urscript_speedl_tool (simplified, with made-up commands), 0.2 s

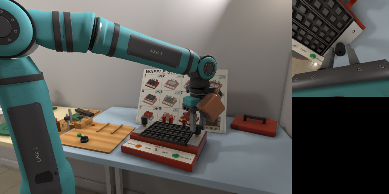R 188 279 637, 0 100 0, 90 1 43, 33. Camera 368, -1 24 97, 100 2 0

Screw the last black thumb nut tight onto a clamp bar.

speedl(in_tool([0.000, 0.000, 0.000, -0.03, -0.01, -2.10]), a=5)
rq_move(179)
